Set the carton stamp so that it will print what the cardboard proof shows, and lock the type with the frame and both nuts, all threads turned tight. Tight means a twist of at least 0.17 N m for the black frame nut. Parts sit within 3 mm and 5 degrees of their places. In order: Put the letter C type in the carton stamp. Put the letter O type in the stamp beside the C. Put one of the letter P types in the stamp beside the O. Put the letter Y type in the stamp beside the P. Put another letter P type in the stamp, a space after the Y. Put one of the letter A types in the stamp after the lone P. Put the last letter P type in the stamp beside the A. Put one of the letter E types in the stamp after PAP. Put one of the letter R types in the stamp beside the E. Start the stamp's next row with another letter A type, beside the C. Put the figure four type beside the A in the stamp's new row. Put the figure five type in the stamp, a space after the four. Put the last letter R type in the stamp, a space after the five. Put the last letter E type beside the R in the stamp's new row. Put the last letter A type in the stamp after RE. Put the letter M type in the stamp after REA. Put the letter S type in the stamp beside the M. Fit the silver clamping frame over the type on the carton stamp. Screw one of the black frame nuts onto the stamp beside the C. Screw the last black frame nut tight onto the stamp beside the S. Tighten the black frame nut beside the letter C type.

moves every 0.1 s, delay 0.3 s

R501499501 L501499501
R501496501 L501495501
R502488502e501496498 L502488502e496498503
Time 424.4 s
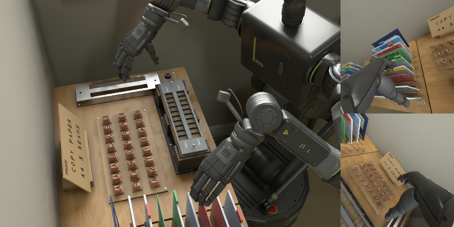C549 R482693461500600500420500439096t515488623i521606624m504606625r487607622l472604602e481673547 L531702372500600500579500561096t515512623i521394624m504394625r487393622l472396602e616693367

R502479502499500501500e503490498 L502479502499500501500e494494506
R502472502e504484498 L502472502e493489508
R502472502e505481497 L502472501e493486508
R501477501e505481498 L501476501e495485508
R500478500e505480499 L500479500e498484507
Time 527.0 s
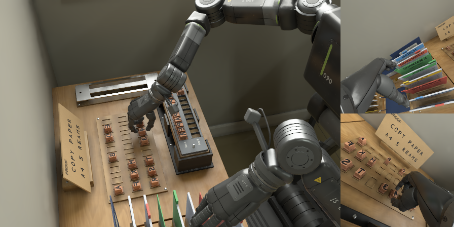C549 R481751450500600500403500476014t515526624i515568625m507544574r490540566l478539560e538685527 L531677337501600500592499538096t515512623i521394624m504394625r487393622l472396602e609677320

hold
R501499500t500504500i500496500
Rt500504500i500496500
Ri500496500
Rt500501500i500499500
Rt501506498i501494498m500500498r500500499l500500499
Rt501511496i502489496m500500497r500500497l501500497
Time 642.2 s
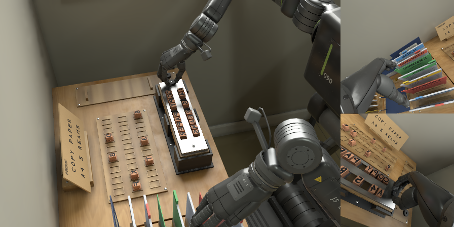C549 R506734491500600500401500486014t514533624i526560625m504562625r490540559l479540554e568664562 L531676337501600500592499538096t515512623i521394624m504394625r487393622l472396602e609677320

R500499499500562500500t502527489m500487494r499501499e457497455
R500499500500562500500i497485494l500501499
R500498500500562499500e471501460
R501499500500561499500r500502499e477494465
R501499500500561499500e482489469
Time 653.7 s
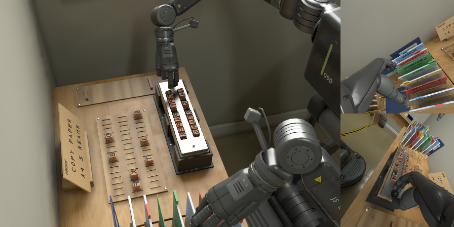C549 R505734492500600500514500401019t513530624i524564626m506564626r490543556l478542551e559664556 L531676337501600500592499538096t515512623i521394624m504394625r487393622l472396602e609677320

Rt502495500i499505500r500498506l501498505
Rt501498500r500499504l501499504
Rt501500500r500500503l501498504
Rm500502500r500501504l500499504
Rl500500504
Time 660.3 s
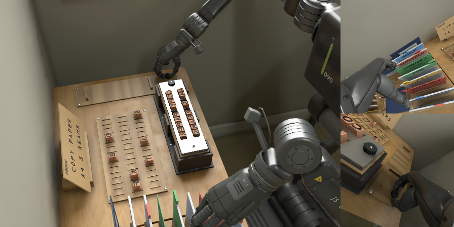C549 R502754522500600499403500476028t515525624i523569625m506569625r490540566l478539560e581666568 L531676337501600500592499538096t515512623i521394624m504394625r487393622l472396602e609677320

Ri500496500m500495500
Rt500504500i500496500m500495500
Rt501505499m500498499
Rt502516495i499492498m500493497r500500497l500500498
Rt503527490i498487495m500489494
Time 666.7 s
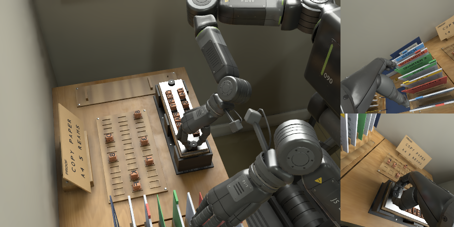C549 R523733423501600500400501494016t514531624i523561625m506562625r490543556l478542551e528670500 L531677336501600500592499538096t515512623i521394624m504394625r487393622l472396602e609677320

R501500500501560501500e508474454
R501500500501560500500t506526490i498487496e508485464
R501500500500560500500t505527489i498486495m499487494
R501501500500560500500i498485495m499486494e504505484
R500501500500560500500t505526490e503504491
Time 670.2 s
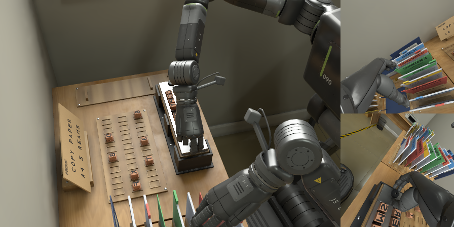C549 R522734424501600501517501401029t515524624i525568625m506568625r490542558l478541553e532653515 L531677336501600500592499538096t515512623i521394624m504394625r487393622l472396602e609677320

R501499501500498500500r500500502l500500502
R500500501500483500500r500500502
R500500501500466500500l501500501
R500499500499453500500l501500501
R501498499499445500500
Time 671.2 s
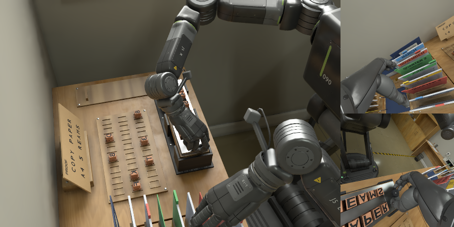C549 R522734424500600500588500452030t515524624i524569625m506569625r490540566l479539559e528665502 L531677337501600500592499538096t515512623i521394624m504394625r487393622l472396602e609677320

R501499501501439501500
R501499501501438501500
R500498501501439501500e507489467
R500499501500439501500
R500499501500439501500
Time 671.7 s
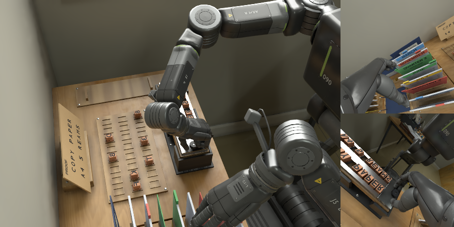C549 R523734423501600500586499551030t515524624i524569625m506569625r490540566l479539559e528667477 L531677336501600500592499538096t515512623i521394624m504394625r487393622l472396602e609677320

R501499501500438500500
R501498501500439500500
R501499501500440500500e500478508
R501499502500440500500
R501499502500439500500
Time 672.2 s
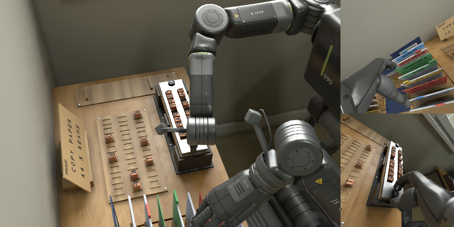C549 R523734423501600500497500600030t515524624i524569625m506569625r490540566l479539559e531660468 L531677336501600500592499538096t515512623i521394624m504394625r487393622l472396602e609677320

R501500502500439500500e496486531
R501499502500441500500
R500499502500440500500
R501498502500440500500
R501499502499439499500
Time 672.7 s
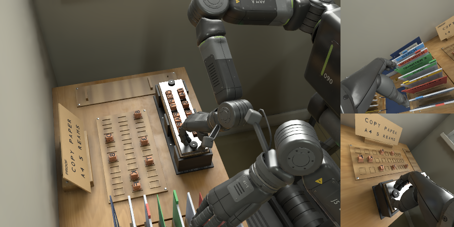C549 R523734423500600501412500548030t515524624i524569625m506569625r490540566l479539559e530651477 L531677336500600500592499538096t515512623i521394624m504394625r487393622l472396602e609677320

R501499501499440499500e505498557
R500499502499441500500e508502552
R499498502499451500500
R499498501499471500500
hold
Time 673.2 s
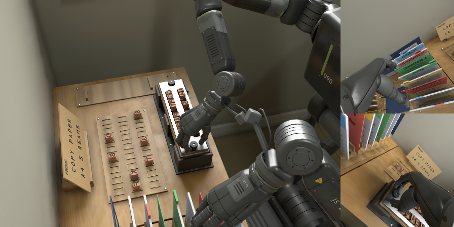C549 R523734423501600501414501448030t515524624i524569625m506569625r490540566l479539559e530646501 L531676336500600500592499538096t515512623i521394624m504394625r487393622l472396602e609677320

hold
hold
hold
hold
R500500501
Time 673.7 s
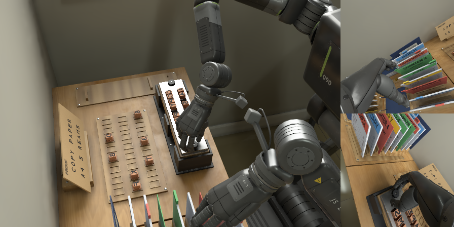C549 R523734424500600501438501422030t515524624i524569625m506569625r490540566l479539559e532645511 L531676336500600500592499538096t515512623i521394624m504394625r487393622l472396602e608678320

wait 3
R501498500t500504500i500497500m500497500
R501497500t500510500i500491500m500491500e500504503
Rt500504499i500499500m500499500
Rt501516495i499493498m500493497r500500498l500500499
R501498501499500501500t503529488i498488495m499488494r500500497l500500497
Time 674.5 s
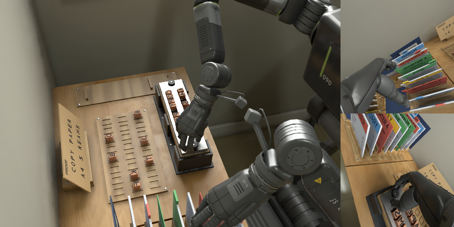C549 R523734424500600500438501422029t515525624i524569625m506569625r490540566l479539559e532645511 L531677336501600500592499538096t515512623i521394624m504394625r487393622l472396602e608678320

Rt505538482i498482493m499483492
R500498500t505536483r500500497l501501497
R500498499500503500500t505536482i497482493m499483492r500500497
R500498499500520500500l501501498e495511492
R501498499500539500500m500483493r500500497l500500498
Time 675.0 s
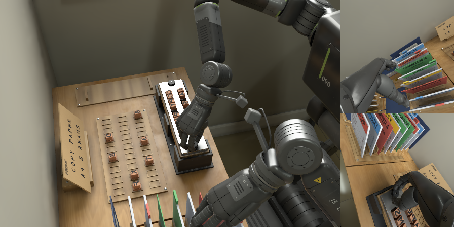C549 R523734424500600500438500422016t515533623i524563624m506563624r490540563l479539557e532647512 L531676337501600500592499538096t515512623i521394624m504394625r487393622l472396602e608678320

R500499499500552500500m501484493l500500498
R500499499500558500500
R500498499500561500500r500501498l500501498e493510445
R500499499500562501500e497508442
R500499499501561501500e500506448
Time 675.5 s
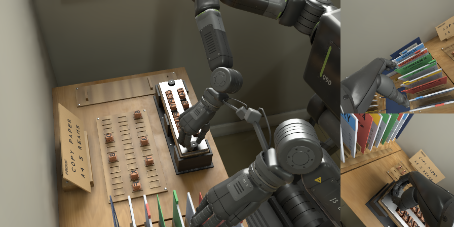C549 R523734424500600500410500456015t515533623i524563624m506563624r490540559l479540553e529651505 L531676337501600500592499538096t515512623i521394624m504394625r487393622l472396602e608678320

R500499500501562500500i497483494r500501498l500501499e503508453
R500499500500561500500e506500457
R499499500500561500500e506501465
R499499500500561500500m499483492r499502499
R500499501500562500500e503514482
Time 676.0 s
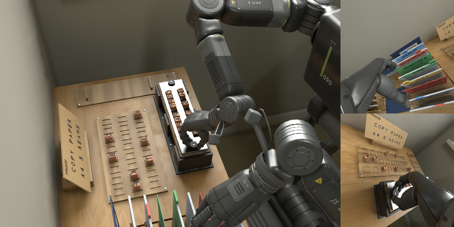C549 R523734423500600500417500555015t515533623i524562624m507563624r490541557l478542551e528656480 L531677336500600500592499538096t515512623i521394624m504394625r487393622l472396602e608678320

R500499501500561500500e503507488
R500499501500562500500
R500499501499562500500
R500499501499561500500
R500499501499560500500
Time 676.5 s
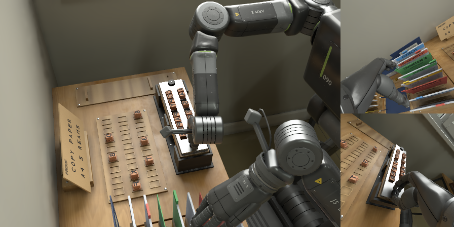C549 R523734423500600500506500600015t515533623i524563625m507563624r490543556l478542551e531659468 L531677336500600500592499538096t515512623i521394624m504394625r487393622l472396602e608677320

R501499502500560500500
R501499502499561500500e493503539
R501499502499561500500e495504549
R501499502500561500500
R501499501500560500500
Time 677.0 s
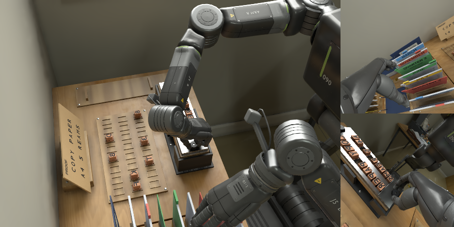C549 R522734423500600500590500545015t515533623i524563625m507563624r490543556l478542551e529665476 L531677336501600500592499538096t515512623i521394624m504394625r487393622l472396602e609678320

R501499501500561500500
R501499501499561500500
R501499501499558500500
R501499500500552500500
R501499500500544500500e508468517
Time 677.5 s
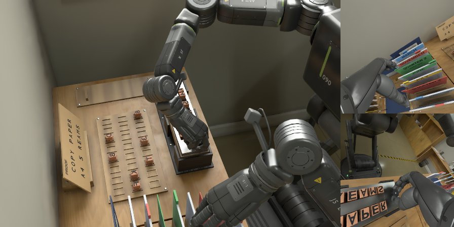C549 R522734424500600501583500445015t515533623i524563625m507563624r490543556l478542551e528664502 L531676337500600500592499538096t515512623i521394624m504394625r487393622l472396602e608678320

R501499500500527500500
hold
hold
R501499500500500501500
hold
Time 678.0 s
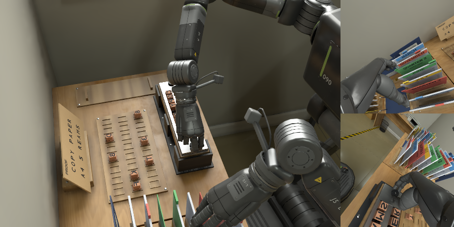C549 R523734424500600500518500402015t515533623i524563625m507563624r490543556l478542551e532653516 L531676337500600500592499538096t515512623i521394624m504394625r487393622l472396602e608677320

hold
hold
hold
hold
R501498499
hold
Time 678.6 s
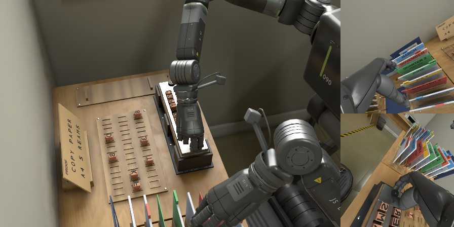C549 R523734424500600500516500401015t515533623i524563625m507563624r490543556l478542551e532653516 L531677337501600500592499538096t515512623i521394624m504394625r487393622l472396602e608678320

hold
Rt504534484
Rt502517494i499491497m499492496
Rt500499500i500501500m500500501
Rm500501500
Rt500499500i500502500m501502500
Rt500500499i500502500m500503500
Rt500498499i500503500m500504500
Rt500495500i500505500m500504500r500499502l500500502
Rt500494500i500503500r500498506l501498505
Rt500497501r500498504l501496505
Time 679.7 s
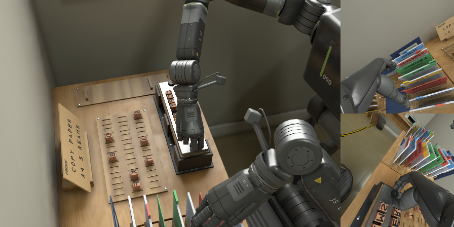C549 R523734424500600500516500401021t515529624i524565625m507565625r490543556l478542551e532652515 L531677336501600500592499538096t515512623i521394624m504394625r487393622l472396602e608678320

Rr500499506l501498505
R501500500500489500500r500499505l500500503
R500500500500471500500l500500503
R500500501500458500500
R500499500500448500500r500500501
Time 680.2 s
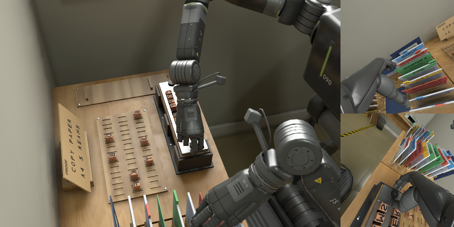C549 R523734423500600500516500401030t515524624i524569625m507569625r490541561l479539556e532652515 L531677336501600500592499538096t515512623i521394624m504394625r487393622l472396602e608678320

R501498500500443500500
R502498499500439500500
R502499499500439500500
R501499499501438500500
R501499500501439500500
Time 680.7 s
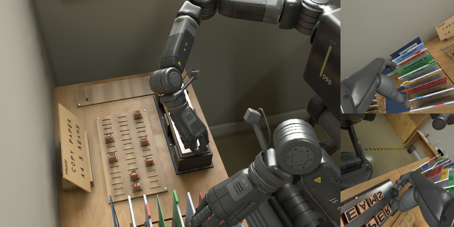C549 R522734424499600500577500436030t515524624i524569625m507569625r490540566l478539559e528664505 L531677337501600500592499538096t515512623i521394624m504394625r487393622l472396602e608678320

R500499501501439501500
R500499501501439501500
R500499501500439502500e506488466
R501499501500438502500
R501499501501439501500
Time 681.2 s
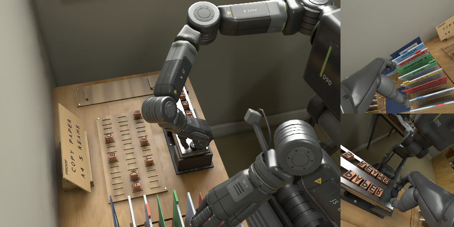C549 R523734423501600499594499534030t515524624i524569625m507569625r490540566l478539559e528666479 L531677336501600500592499538096t515512623i521394624m504394625r487393622l472396602e609677320

R501498501501439501500
R500499501500439501500
R500499502500439500500
R501499502500440500500
R501499502500440500500e499479517
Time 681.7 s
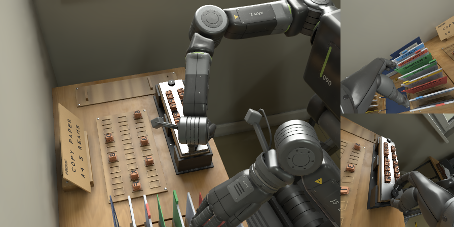C549 R523734423500600500517500599030t515524624i524569625m507569625r490540566l478539559e531660468 L531677336500600500592499538096t515512623i521394624m504394625r487393622l472396602e608678320

R501499501500440500500
R501499501500440500500
R501499502500440501500
R501499502500440501500
R501499502500440500500e502488550
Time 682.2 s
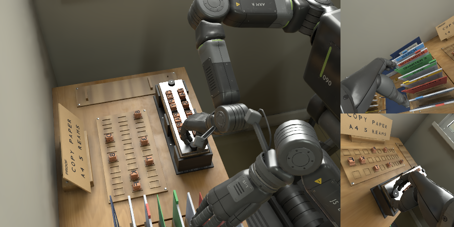C549 R523734423500600500423500563030t515524624i524569625m507569625r490540566l478539559e530651476 L531677336500600500592499538096t515512623i521394624m504394625r487393622l472396602e608678320

R501499502500440500500e503499559
R500499502500439500500
R499499502499443500500
R498498501499463500500
hold
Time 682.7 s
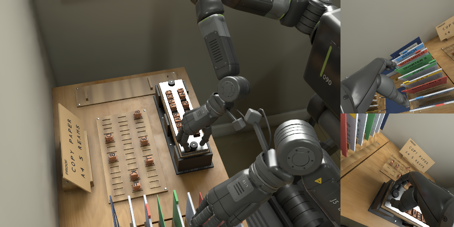C549 R523734423500600501406500466030t515524624i524569625m507569625r490540566l478539559e530645498 L531676336501600500592499538096t515512623i521394624m504394625r487393622l472396602e609677320

R499498499499497500500
R500499500
hold
Rt500505500i500496500m499496500
R500500501t500511500i500490500m499490500e500506503
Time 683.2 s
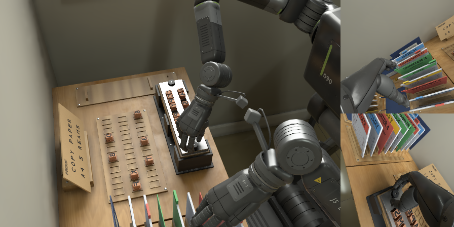C549 R523733423500600500438500421030t515524624i524569625m507569625r490540566l478539559e532644510 L531677336501600500592499538096t515512623i521394624m504394625r487393622l472396602e609677320

Rt500505499i499499500m500499500e499507504 Le498502500
Rt501517495i499493498m500493497r500500498l501500498
Rt503529487i498487495m500488494r500500497
Rt505538481i498482493m499483492l501501497
R500499500t504536482r500500497
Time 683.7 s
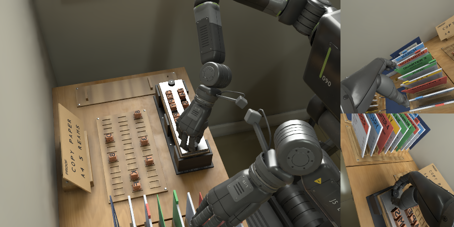C549 R523734423500600500438500421019t515530625i524564625m506564625r490540566l478539559e532646511 L531677336501600500592499538096t515512623i521394624m504394625r487393622l472396602e608678320

Rt504536482i497482493m499482492r500500497l501501498
R500499500500511500500l500500498e497510499
R500499500500531500500r500500497l500500498 Le500500500
R500500500500547500500m499483492l500500498e490513471
R500500499500555500500
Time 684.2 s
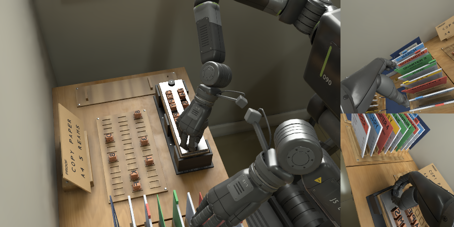C549 R523734424500600500438500422015t516533623i525562624m506563624r490540562l479540556e532646511 L531677337501600500592499538096t515512623i521394624m504394625r487393622l472396602e608678320

R500499499501559500500r500501498l500501498
R500499500500561500500
R500499500500562500500t507537481i496484494r500501498e499508447
R499499500500562500500
R500500501501561500500e504508457
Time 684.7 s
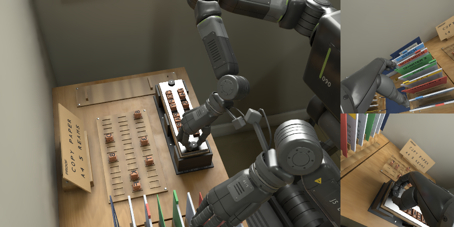C549 R523734423500600499401500485014t514532623i525561624m505562624r490540558l478540553e528652497 L531676336500600500592499538096t515512623i521394624m504394625r487393622l472396602e608678320

R500500501501561500500t508537481r500501499l500501499e506501462
R500500501500562499500e506502468
R500499501500561500500
R500499501500562500500
R500500501500561499500
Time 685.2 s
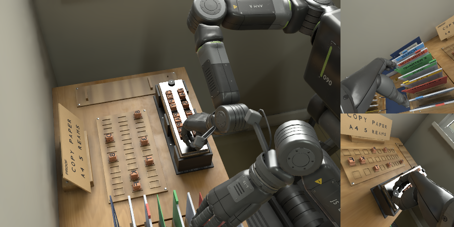C549 R523734423500600500438500578015t514533623i524562625m505563624r490541557l478541551e529656474 L531677336501600500592499538096t515512623i521394624m504394625r487393622l472396602e608678320

R500500501499561499500i497482493r499501500
R500500502499561500500
R500500502499561500500
R500500502500560500500
R501500502500561500500e495505536
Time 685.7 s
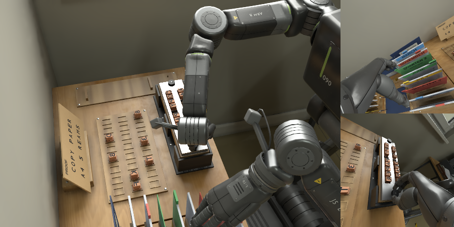C549 R522734423500600500537500593014t515533623i524562625m505563624r490542556l478542551e530663469 L531677336500600500592499538096t515512623i521394624m504394625r487393622l472396602e608678320

R501500502500561500500
R501500501499561500500
R501500501499560501500
R501500501500560501500
R501500501500561500500t506536482i496481492
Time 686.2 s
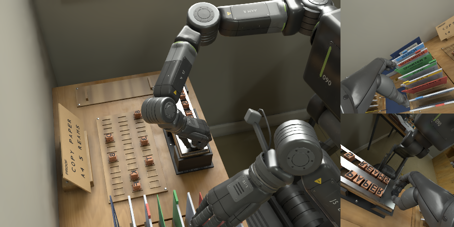C549 R522734423500600500599500514014t515533623i525562625m505562624r489543556l478542551e528667483 L531677336500600500592499538096t515512623i521394624m504394625r487393622l472396602e608678320

R501500501499560500500
R502500501499555501500
R502500500500550501500
R501500500499535500500
R501499500499517500500
